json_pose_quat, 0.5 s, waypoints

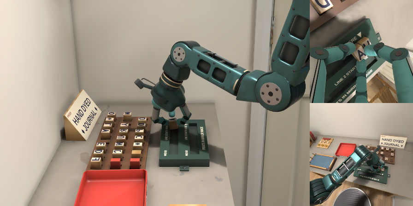R 254 -403 56, -27 -45 -85, -94 -8 34, 21, tips 0 -20 152, 12 7 149, -18 11 152. Camera 713 736 601, -31 -87 -37, -94 35 -3
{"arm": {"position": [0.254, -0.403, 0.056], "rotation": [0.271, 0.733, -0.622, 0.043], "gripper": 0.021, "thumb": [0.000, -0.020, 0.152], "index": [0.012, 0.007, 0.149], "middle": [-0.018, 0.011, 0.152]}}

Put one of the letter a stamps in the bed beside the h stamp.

{"arm": {"position": [0.248, -0.407, 0.048], "rotation": [0.253, 0.724, -0.634, 0.092], "gripper": 0.020, "thumb": [0.000, -0.022, 0.152], "middle": [-0.020, 0.011, 0.152]}}
